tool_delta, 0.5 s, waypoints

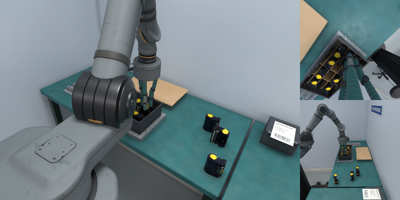R 3 498 664, 1 100 0, 75 0 -67, 21. Base. Camera 613, 2 58 81, 100 -4 0

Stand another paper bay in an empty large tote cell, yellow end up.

R500500524501500500496 B500500500
